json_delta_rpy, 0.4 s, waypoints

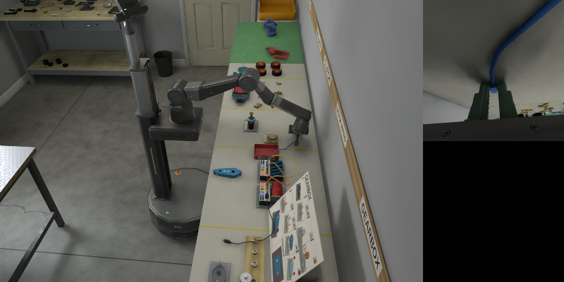R 761 -13 16, 5 71 -71, -100 8 0, 12. Base. Camera 511 -1749 1350, -12 77 -63, 99 12 -5

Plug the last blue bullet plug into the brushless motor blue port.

{"arm": {"position": {"x": -32.9, "y": -44.8, "z": 132.3}, "rotation": {"roll": -2.6, "pitch": -2.0, "yaw": 0.4}, "grip": 0.00}}
